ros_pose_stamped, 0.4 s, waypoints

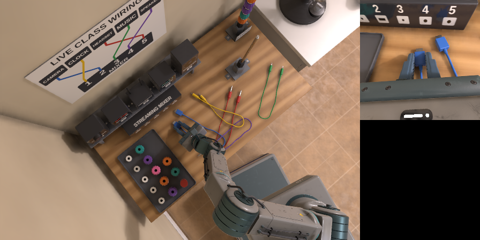R 594 266 15, 76 30 -57, 37 -93 1, 20. Camera 456 333 1206, 13 -7 -99, -45 -89 0
pose: {position: {x: 0.5945, y: 0.2656, z: 0.0154}, orientation: {x: -0.870, y: -0.172, z: -0.455, w: 0.082}}
gripper: {position: 0.0202}

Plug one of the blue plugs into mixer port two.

pose: {position: {x: 0.5946, y: 0.2706, z: 0.0272}, orientation: {x: -0.869, y: -0.168, z: -0.458, w: 0.080}}
gripper: {position: 0.0000}
